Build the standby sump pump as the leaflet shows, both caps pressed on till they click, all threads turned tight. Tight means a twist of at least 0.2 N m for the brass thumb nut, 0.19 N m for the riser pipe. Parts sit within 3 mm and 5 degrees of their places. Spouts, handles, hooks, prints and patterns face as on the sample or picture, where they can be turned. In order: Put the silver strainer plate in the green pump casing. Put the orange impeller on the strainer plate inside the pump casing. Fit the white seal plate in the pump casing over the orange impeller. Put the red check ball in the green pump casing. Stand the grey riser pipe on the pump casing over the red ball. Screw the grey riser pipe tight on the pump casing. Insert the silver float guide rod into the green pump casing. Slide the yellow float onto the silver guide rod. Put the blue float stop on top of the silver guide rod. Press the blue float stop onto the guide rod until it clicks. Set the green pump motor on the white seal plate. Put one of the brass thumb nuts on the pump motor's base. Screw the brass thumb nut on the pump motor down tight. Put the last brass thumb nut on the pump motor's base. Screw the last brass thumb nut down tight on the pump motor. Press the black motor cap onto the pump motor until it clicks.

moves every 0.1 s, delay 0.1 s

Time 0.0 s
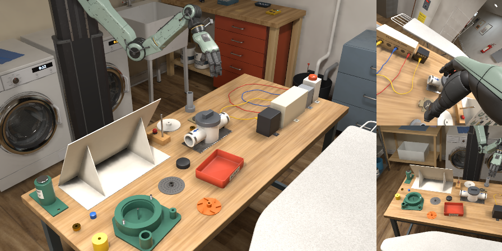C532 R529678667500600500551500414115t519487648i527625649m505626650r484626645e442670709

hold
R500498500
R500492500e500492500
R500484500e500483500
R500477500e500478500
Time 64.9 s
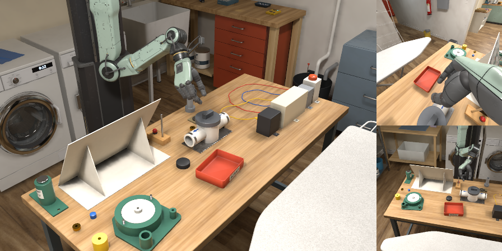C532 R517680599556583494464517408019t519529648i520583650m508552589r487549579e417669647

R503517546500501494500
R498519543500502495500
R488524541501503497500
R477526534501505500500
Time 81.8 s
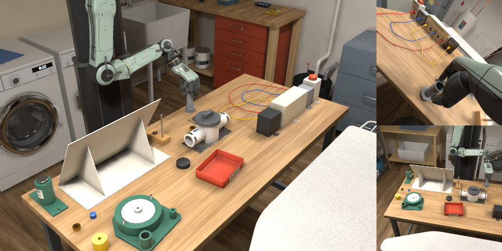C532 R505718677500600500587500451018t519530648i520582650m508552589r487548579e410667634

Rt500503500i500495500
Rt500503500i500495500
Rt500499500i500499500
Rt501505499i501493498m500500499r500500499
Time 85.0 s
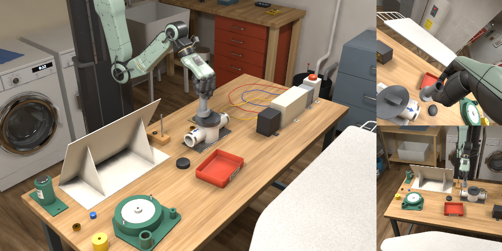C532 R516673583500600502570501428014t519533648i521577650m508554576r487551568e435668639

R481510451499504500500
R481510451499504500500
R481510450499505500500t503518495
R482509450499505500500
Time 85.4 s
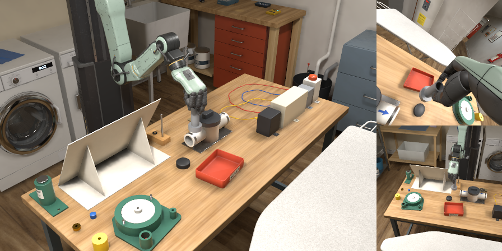C532 R507678561500600502565501424014t520533648i521577650m508554576r487551568e436667633

R482509450499504500500
R482510450499504500500
R481510450499505500500
R481510451499505500500
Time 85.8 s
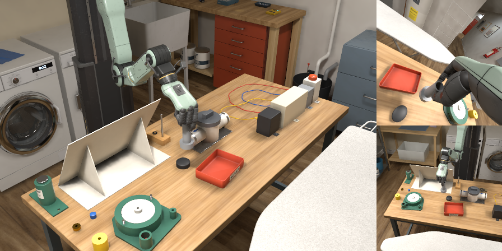C532 R498682539500600501560501420013t520533648i521577650m508554576r487551568e438666624

R482509451499504500500
R482509450499504500500
R482509450499504500500
R482510451499505501500
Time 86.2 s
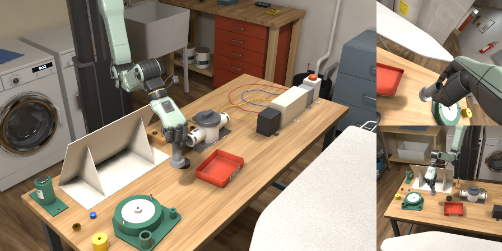C532 R490686517500600501555501416013t520533648i521577650m508554576r487551568e439662612

R482510451499505501500
R483509450499504500500
R483509450498504500500
R482509450498505500500
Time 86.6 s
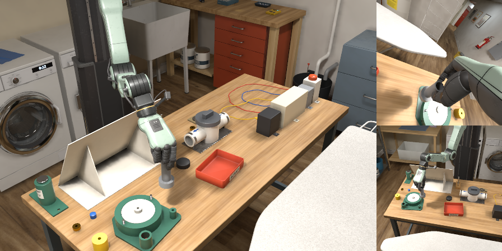C532 R480690493500600501549501413013t520533648i521577650m508554576r487551568e439656598

R482510451499505500500
R483509452499504500500
R484508454499504500500
R486509458499504500500
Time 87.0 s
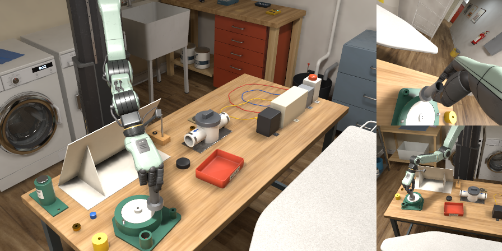C532 R472694472500600502543501410013t520533648i521577650m508554576r487551568e438645582

R489511464499503500500
R490514470499503500500
R494517481
R499518491
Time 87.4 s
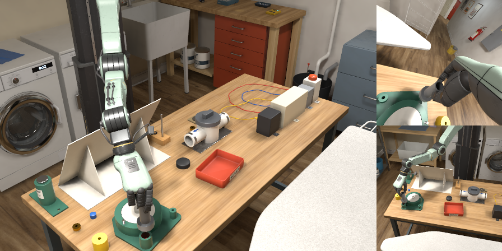C532 R467700461500600502540501408013t520533648i521577650m508554576r487551568e437634571

R501512498
R502505501
hold
R501500501499500500500
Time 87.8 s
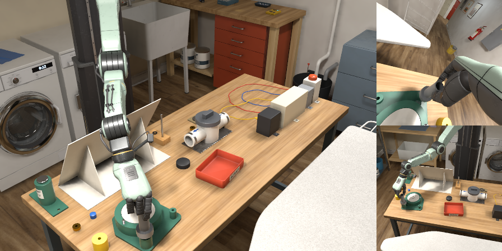C532 R468703460500600501540501408013t520533648i521577650m508554576r487551568e437633570

hold
R501500500
hold
R501501500499500500500
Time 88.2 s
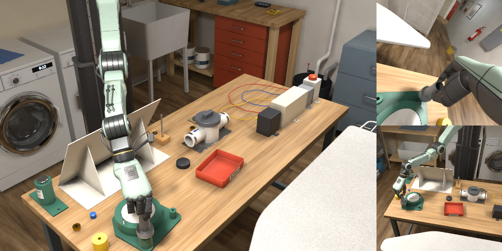C532 R468703460500600500540500408013t520533648i521577650m508554576r487551568e437634570

R500503500498500501500
R500505500
R500505500
R500505500
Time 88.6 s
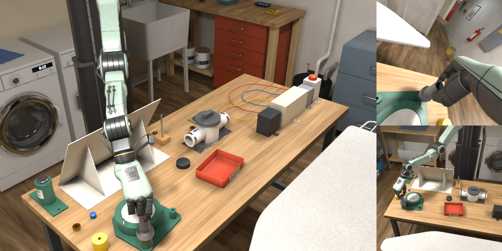C532 R468705460499600498540499408013t520533648i521577650m508554576r487551568e437634571

R500505500
R500505500
R500505500
R500504501
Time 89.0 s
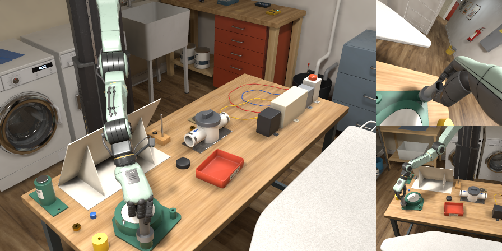C532 R468707460499600498540499408013t520533648i521577650m508554576r487551568e437634570

R501502501
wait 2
Rt501507499i501493499m500500501r500500501
Rt500498500i500502500m500500502r500499502
Rt500495500i501505500m500500503r500499503
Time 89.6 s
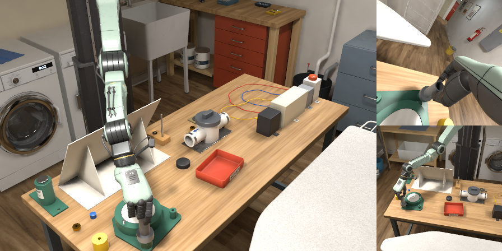C532 R468707460499600498540499408015t520532648i521578650m508554577r487551569e437634570

Rt494497500i505503500m500500503r500499503
Rt487501500i512499500m500500503
Rt482507500i516493500m500500503r500500502
Rt485509500i515491500r500500502
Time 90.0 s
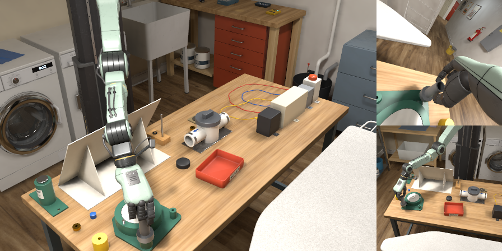C532 R468708460499600498540499408016t508531648i533579650m508554580r487550572e438634570

Rt493510499i507491499m500500502
Rt502510500i499491499
Rt508510499i494490498r500500501
Rt509506500i494493498m500500501
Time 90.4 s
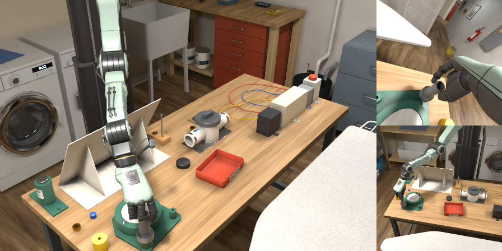C532 R468708460499600498540499408001t502541648i538569650m508554582r487550573e438634570

Rr500500501
Rt509504500i494495498
Rt511504499i494496497r500500501
Rt512504499i492496498m500500501
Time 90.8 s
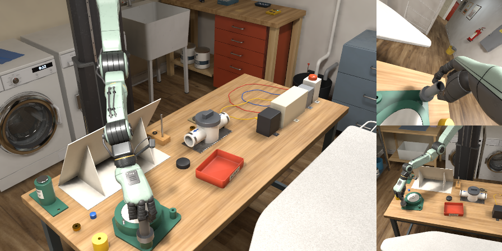C532 R468708460499600498540499408005t505539648i535572650m508554583r487550574e438634570

Rt513504498i491495497
Rt514505498i491494498
Rt513507498i492493498
Rt511509498
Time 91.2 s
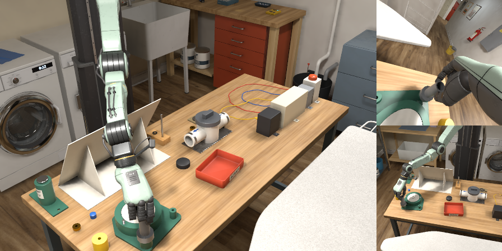C532 R468708460499600498540499408013t515533648i524577650m508554584r487550575e437634570

Rt506500500i496500500
Rt504498499i498502499
Rt503496499i499504499
Rt499497499i502503499
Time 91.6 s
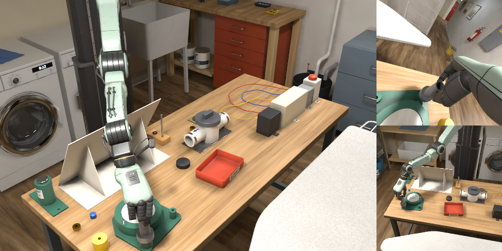C532 R468708460499600498540499408018t522530648i520581650m508554584r487550575e437634570

R500500500t490499500i509500500
Rt482505500i516495500
Rt481509500i517491500
Rt488510500i511491500
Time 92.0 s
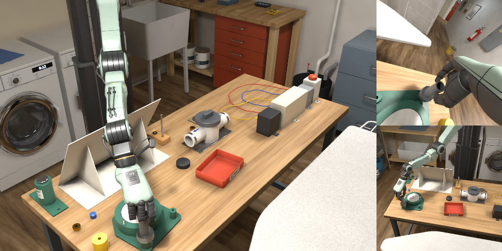C532 R468708460499600498540499408011t503535648i538575650m508554584r487550575e438634570

Rt498510500i502491499
Rt506510500i496490498
Rt508510500i494490498
Rt508506500i495494499
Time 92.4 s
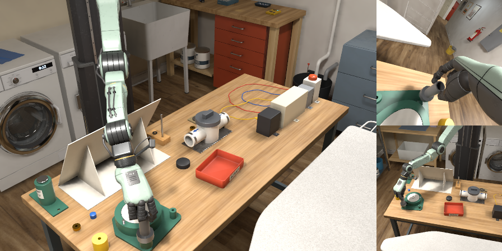C532 R468708460499600498540499408002t502541648i538570650m508554584r487550575e438634570

Rt509505499i495495498
Rt510504499i494496497
Rt512504499i493496497
Rt513504498i492496497
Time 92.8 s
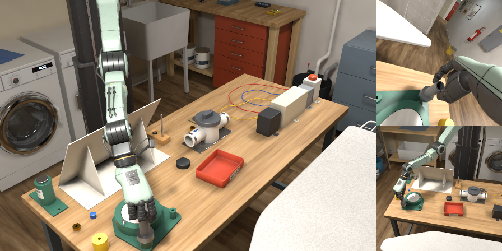C532 R468708460499600498540499408007t506538648i534573650m508554584r487550575e438634570

Rt514505498i491495498
Rt513506498i491493498
Rt512508498i493492498
Rt510509498
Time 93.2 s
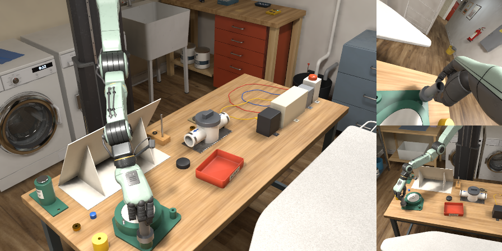C532 R468708460499600498540499408014t517533648i523578650m508554584r487550575e437634570

Rt505499500i498501500
Rt503496500i499504500
Rt501496499
Rt494498499i506502499
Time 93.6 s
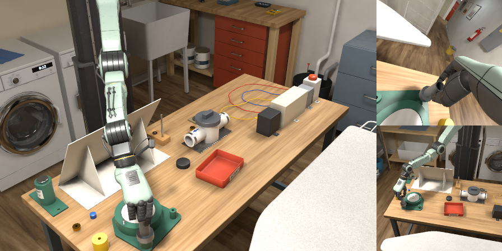C532 R468708460499600498540499408019t521529648i521581650m508554584r487550575e438634570

Rt485503500i513498500
Rt481508500i518493500
Rt485510500i514491500
Rt494510500i506490499
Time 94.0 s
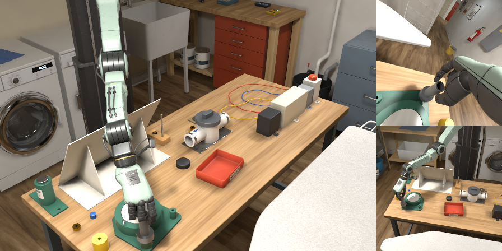C532 R468708460499600498540499408011t503535648i538576650m508554584r487550575e438634570

R500500500t503510499i498490498
Rt507510499i494490498
R500500500t508506500i494493499
Rt508505500i495495498
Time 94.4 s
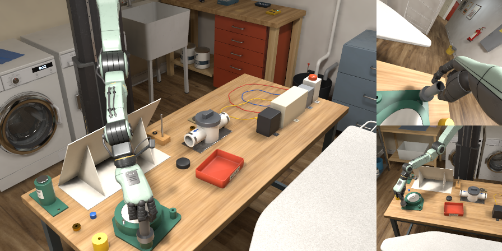C532 R468708460499600498540499408002t503541648i538570650m508554584r487550575e438634570

Rt509504500i494495498
Rt511504499i494496497
Rt512504498i492496497
Rt513505498i491495497
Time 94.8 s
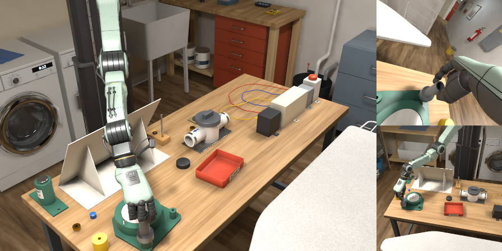C532 R468708460499600498540499408009t509536648i531575650m508554584r487550575e438634570

Rt513506498i491494498
Rt513508498i493493498
Rt511509498i496492498
Rt506500500i497500500
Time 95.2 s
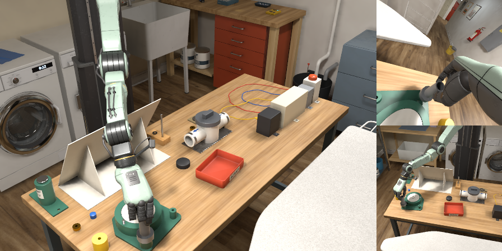C532 R468708460499600498540499408014t518533649i522578650m508554584r487550575e437634570

Rt504497500i498503500
Rt502496499i498504499
Rt497497499i503503499
Rt488500500i511500500
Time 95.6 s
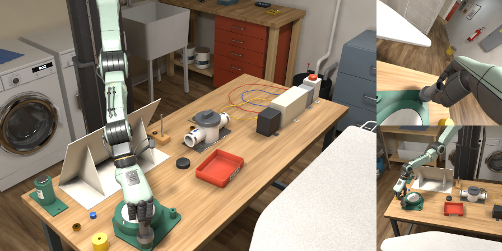C532 R468708460499600498540499408020t520529648i522582650m508554584r487550575e438634570

Rt481506500i517494500
Rt482510500i517491500
Rt490510500i509490500
Rt500510500i501491499
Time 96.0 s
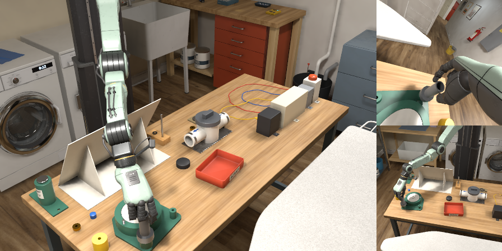C532 R468708460499600498540499408008t501537648i540574650m508554584r487550575e438634570

Rt506510499i494490498
Rt508509499i494491498
R500500500t508505499i495494498
Rt509504500i495495498
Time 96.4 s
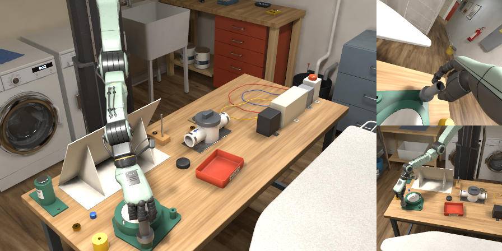C532 R468708460499600498540499408002t503541648i537570650m508554584r487550575e438634570

Rt510504499i493496497
Rt512504499i492496498
Rt513504498i492496497
Rt514505498i492494497
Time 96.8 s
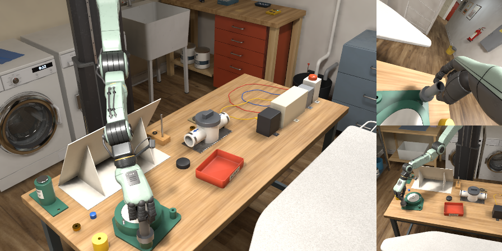C532 R468708460499600498540499408011t510535648i529576650m508554584r487550575e438634570

Rt513507498i492493498
Rt512508498i494492498
hold
Rt505499500i498502500
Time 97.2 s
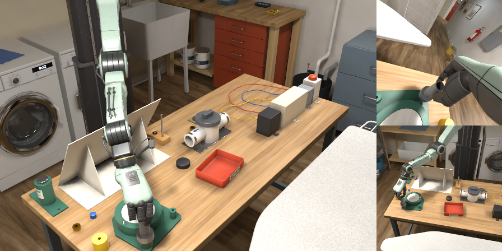C532 R468708460499600498540499408014t519533649i521578650m508554584r487550575e437634570

Rt503496500i499504500
Rt500496499i500504499
Rt491499499i507501499
R500501500t483504500i514497500
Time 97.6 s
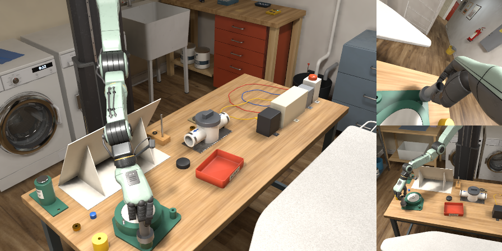C532 R468708460499600498540499408019t517529648i525581650m508554584r487550575e438634570

Rt481509500i518492500
R500500500t487510500i513491500
Rt496510500i504491499
Rt504510500i496490499
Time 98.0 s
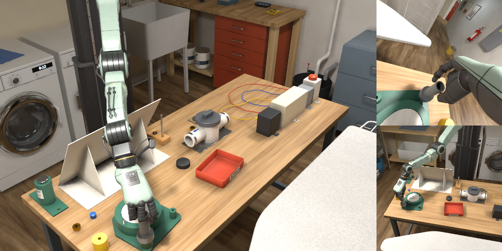C532 R468708460499600498540499408005t501539648i540572650m508554584r487550575e438633570

Rt508510499i494490498
Rt508506500i495493499
Rt509505500i495494498
Rt510504499i494495497
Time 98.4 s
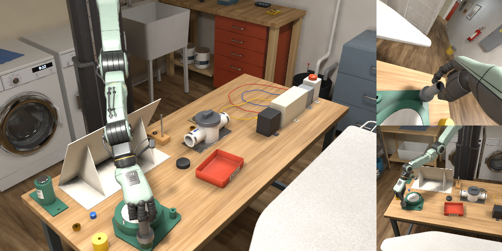C532 R468708460499600498540499408003t503540649i537570650m508554584r487550575e438633570

Rt511504499i493496497
Rt513504498i492496497
Rt513505498i491495497
Rt514506498i492494498
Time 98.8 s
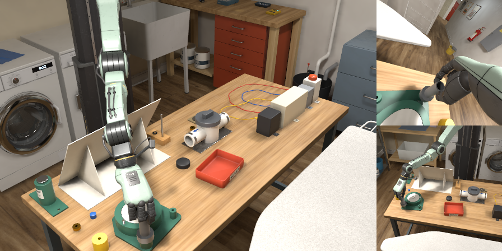C532 R468708460499600498540499408012t512534648i528577650m508554584r487550575e438633570

Rt513508498i493492498
Rt511509498
Rt506500500i497501500
Rt503497499i498503499
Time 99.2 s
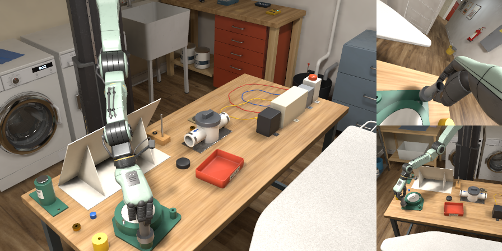C532 R468708460499600498540499408016t520532649i521579650m508554584r487550575e437633570

Rt502496499i499504499
Rt495498499i504502499
Rt486501500i512499500
Rt481507500i518494500
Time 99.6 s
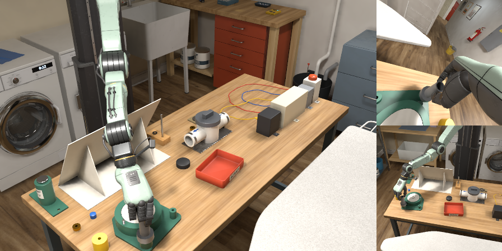C532 R468708460499600498540499408018t512530648i528581650m508554584r487550575e438633570

Rt483510500i516491500
Rt492510500i507491500
Rt501510500i499490499
Rt507510499i494490498
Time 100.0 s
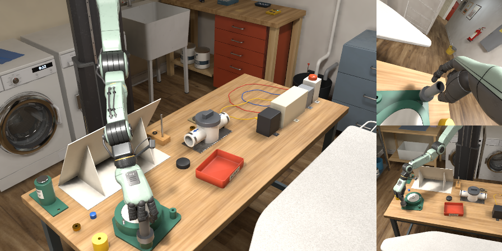C532 R468708460499600498540499408002t501541648i539570650m508554584r487550575e438633570

Rt509506500
Ri495494499
R500500500t509504500i494495498
Rt510504499i493496498
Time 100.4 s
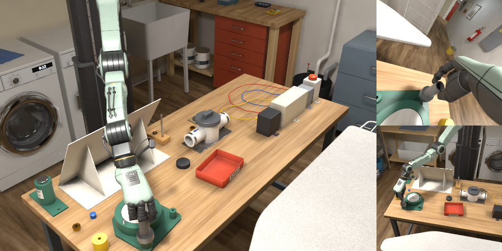C532 R468708460499600498540499408004t504540648i536571650m508554584r487550575e438633570

Rt512504498i492496497
Rt513504498i492495497
Rt514506498i492494497
Rt513507498i492493498
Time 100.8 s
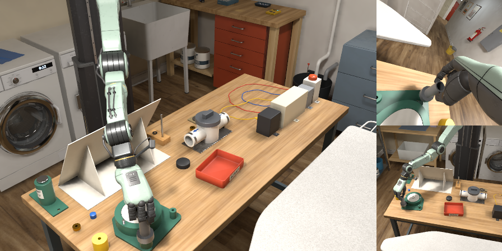C532 R468708460499600498540499408013t514534648i526577650m508554584r487550575e438633570

Rt512509498
Rt507500500i496500500
Rt504498500i498502500
Rt502496499i499504499
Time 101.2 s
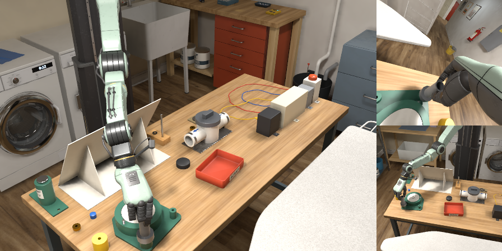C532 R468708460499600498540499408016t521531649i520579650m508554584r487550575e437633570

Rt498497499i502503499
Rt490500500i509500500
Rt483505500i516495500
Rt481509500i517491500
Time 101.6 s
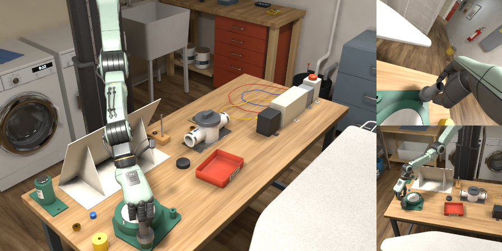C532 R468708460499600498540499408016t509531648i533579650m508554584r487550575e438633570

Rt488510500i511491500
Rt498510500i503491499
Rt506510499i496490498
R500500500t508509499i494490498
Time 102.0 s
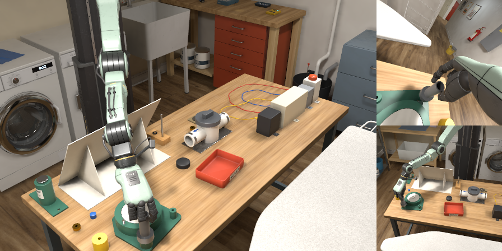C532 R468708460499600498540499408001t502541648i539569649m508554584r487550575e438633570

Rt508505500i494494499
Rt509504500
Rt510504499i494496497
Rt511504499i493496497
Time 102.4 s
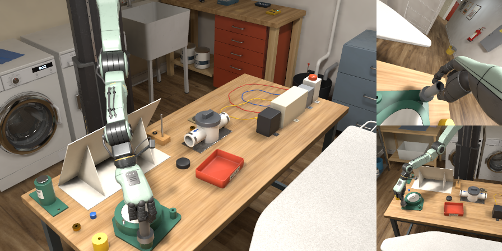C532 R468708460499600498540499408005t505539648i536571650m508554584r487550575e438633570

Rt513504498i492496497
Rt514505498i491495497
Rt513507498i491494498
Rt512508498i493492498
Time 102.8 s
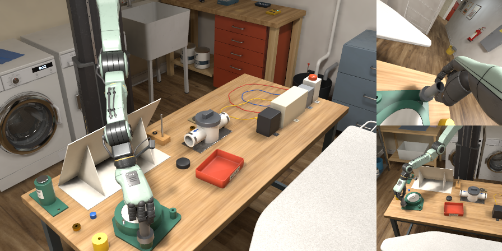C532 R468709460499600498540499408013t514533648i525577650m508554584r487550575e438633570

Rt510509498
Rt505499500i498501500
Rt503496499i499504499
Rt501496499
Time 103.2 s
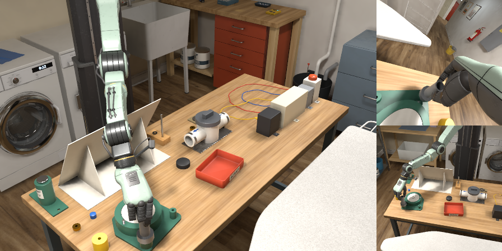C532 R468708460499600498540499408018t521530648i520580650m508554584r487550575e437633570

Rt494498500i506502500
Rt485503500i514498500
Rt480508500i518492500
Rt485511500i514490500
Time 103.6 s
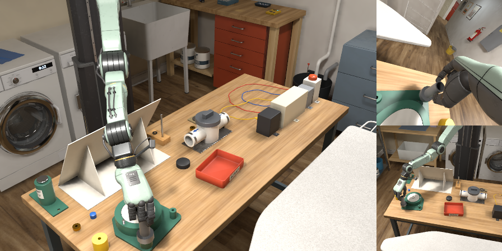C532 R468708460499600498540499408013t505533648i537577650m508554584r487550575e438633570

Rt494510500i506491500
Rt503510500i498491499
Rt508510499i494490497
Rt508506500i494493498
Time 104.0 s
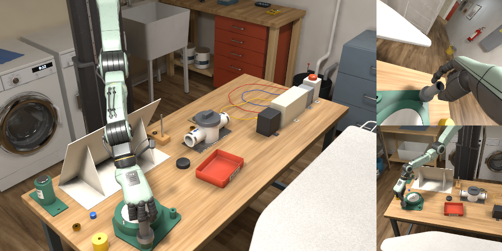C532 R468708460499600498540499408002t502541648i538570650m508554584r487550575e438633570

Rt508505500i495494498
R500500500t509504500i494495498
Rt511504499i493496498
Rt513504498i492496497
